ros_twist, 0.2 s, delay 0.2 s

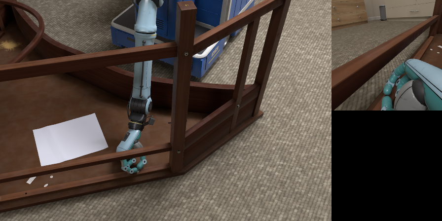R 973 315 47, 25 57 -78, 92 -40 -1, 0, tips 19 44 129, 24 65 131, 8 52 77, -11 49 70, -25 48 63. Camera 1666 823 1287, -60 -34 -72, -51 86 2

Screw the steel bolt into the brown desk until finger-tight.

twist: {linear: {x: 0.001, y: -0.003, z: 0.000}, angular: {x: 0.00, y: 0.00, z: -1.04}}
gripper: {position: 0.000}
thumb: {thumb_x: 0.000, thumb_y: 0.000, thumb_z: 0.000}
index: {index_x: 0.000, index_y: 0.000, index_z: 0.000}
middle: {middle_x: 0.000, middle_y: 0.003, middle_z: -0.006}
ring: {ring_x: -0.003, ring_y: 0.005, ring_z: -0.002}
little: {little_x: -0.002, little_y: 0.005, little_z: -0.004}
